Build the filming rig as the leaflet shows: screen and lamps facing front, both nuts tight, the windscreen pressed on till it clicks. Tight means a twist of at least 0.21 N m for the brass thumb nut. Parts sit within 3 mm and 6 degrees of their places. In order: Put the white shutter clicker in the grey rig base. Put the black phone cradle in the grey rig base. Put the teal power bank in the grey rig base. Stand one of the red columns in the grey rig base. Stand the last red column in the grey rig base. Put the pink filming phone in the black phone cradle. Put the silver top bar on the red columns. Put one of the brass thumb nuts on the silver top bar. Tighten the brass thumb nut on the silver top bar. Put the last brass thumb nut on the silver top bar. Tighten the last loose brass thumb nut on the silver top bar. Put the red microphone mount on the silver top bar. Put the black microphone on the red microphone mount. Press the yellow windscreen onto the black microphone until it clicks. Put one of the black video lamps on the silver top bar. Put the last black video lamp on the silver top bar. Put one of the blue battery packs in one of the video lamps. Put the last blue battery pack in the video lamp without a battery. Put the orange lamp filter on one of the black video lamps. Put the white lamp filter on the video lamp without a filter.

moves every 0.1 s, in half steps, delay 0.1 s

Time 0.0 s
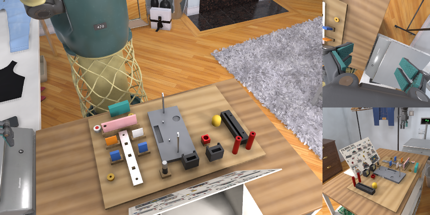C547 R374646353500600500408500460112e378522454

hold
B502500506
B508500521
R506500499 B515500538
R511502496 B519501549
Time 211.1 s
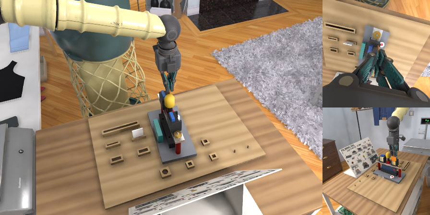C547 R501664434500600500597500525003e392565403

R500510500
R500510500
R501510501
R501510501
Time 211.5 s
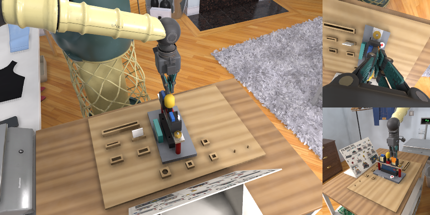C547 R501667434500600500597500525003e393566403

R500510500
R500510500
R500510500
R500510500
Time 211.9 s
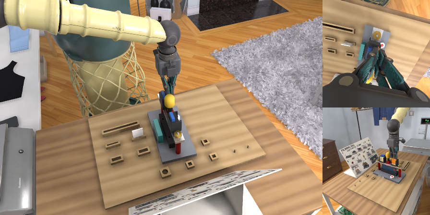C547 R501669434500600500597500525003e393567402

R500510500
R501510501
R501510501
R500508500
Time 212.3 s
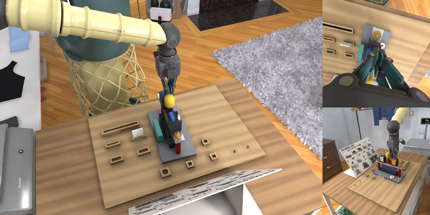C547 R501671434500600500597500525003e394568402

hold
hold
hold
R500500500501500501514
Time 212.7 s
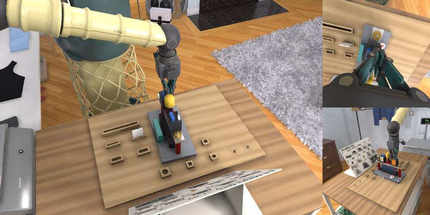C547 R501672434500600500597500525003e394568402

R501500501501500501503
R501500501500500500500e500506497
R501484501e493500498
R500464500
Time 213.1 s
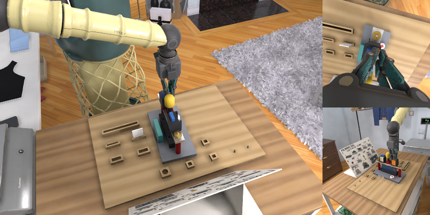C547 R501671434500600500597500525008e394569402

R493438495500510500500
R481424490500526500512e461460513
R464438481500546500500e447462512
R449474470500564500500e441470509
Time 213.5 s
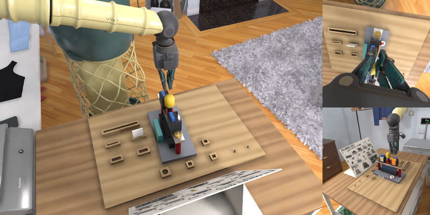C547 R497657432500600500600500506020e386561404

R439512461500578500500e440482505
R434538459500586500500e445490501
R433562461500588500500e453498499
R434578462500586500500e462504496
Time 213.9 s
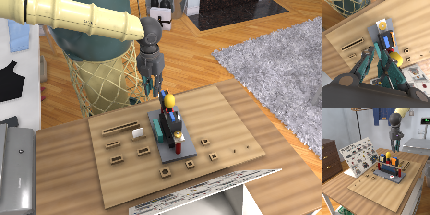C547 R483664424501600500585500447020e374559405

R437590462500582500500e472514493
R441596464499576501500e481520490
R452600470499562501500e497526487
R463598479500548500500e508530485
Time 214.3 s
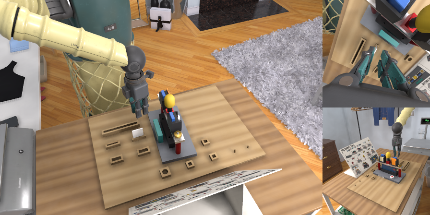C547 R471685416501600500545500410020e369563402

R479578489500528500500e514526485
R492554497500512500500e518522490
R500528500e512512495
R500510500e507504499
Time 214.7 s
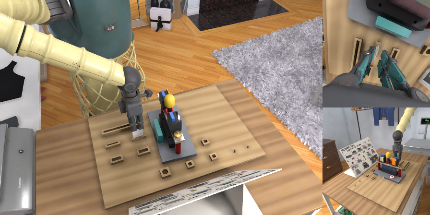C547 R468698414501600501532501405020e372568400

Re503500500
hold
hold
R501510501
R501522501499500501500
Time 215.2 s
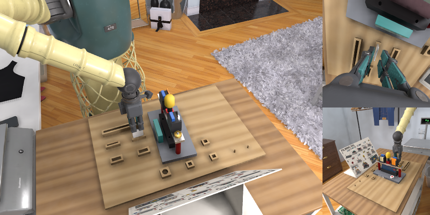C547 R468698414501600500532500405020e373568400

R501526501
R501522501e505514493
R500512500e498512494
R497504500499500499480e499504499
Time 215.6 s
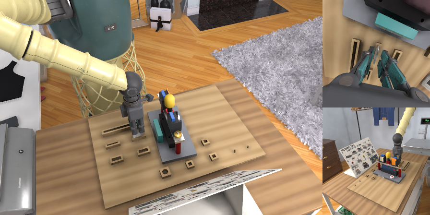C547 R468703414500600500532500405020e375571399

Re501498501
R501500501
hold
R500498500
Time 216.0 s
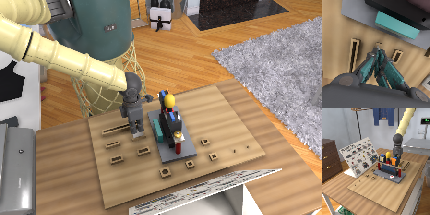C547 R468704414500600499532499405003e375570399

R501488501
R501476501
R501458501
R501442501e472476511
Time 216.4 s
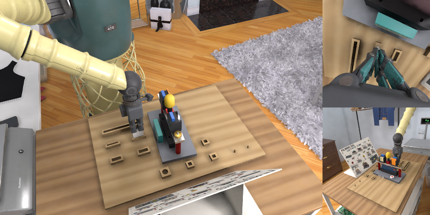C547 R468700414500600499532499405003e373567400

R506420500501494499500e465472515
R513400497500486500500e466464519
R524388494501474501500e478464520
R539388492501462501500e489472515
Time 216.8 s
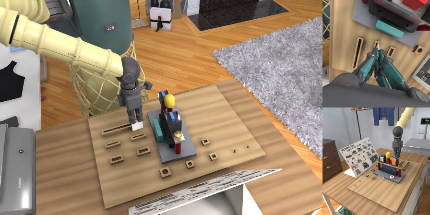C547 R469682414501600499539499408003e366560404

R553392490501448501500e504482510
R560398487499436501500e518490505
R570406486499426501500e531496502
R577414485500420500500e544502498
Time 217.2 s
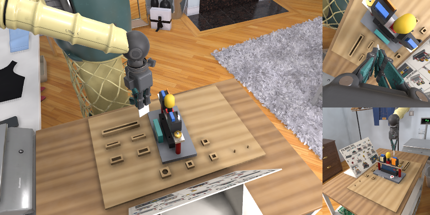C547 R481659411501600499573499431003e369557406

R582428484500416500500e554512495
R583444482500414500500e561518491
R580470482500416500500e566528490
R575494485500422500500e564534488
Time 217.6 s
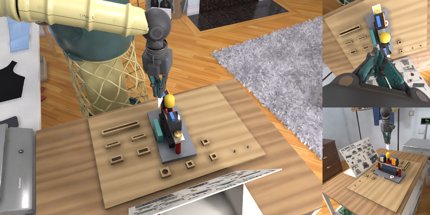C547 R497644408500600500599500486003e382561404

R557530489499440499500e553540485
R539560492499460499500e539540484
R519566497499480499500e523536487
R506552500
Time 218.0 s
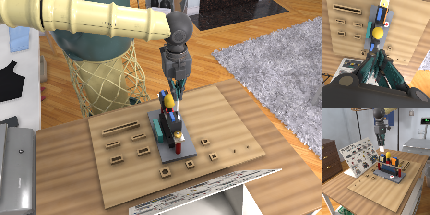C547 R508652406500600500597500525003e391569401

R501530501
hold
hold
hold
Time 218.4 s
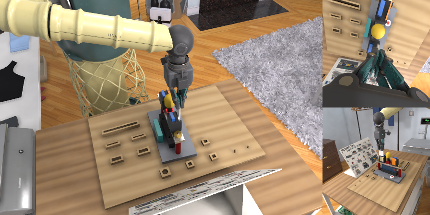C547 R509657406501600500597499526003e391570401

R499500501
R499504501
R500508500
R500510500503500500500
R500512500
